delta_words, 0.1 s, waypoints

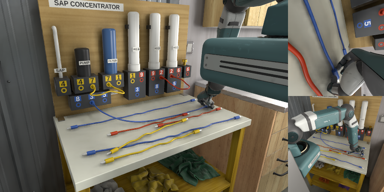R 365 404 1013, 46 84 29, -53 0 85, 8, tips 17 31 106, 18 63 108, 6 44 74. Camera 404, 0 32 95, 100 -1 0

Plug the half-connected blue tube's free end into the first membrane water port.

R down 1 tipright 1 close 1t500502500i500497500m500500500
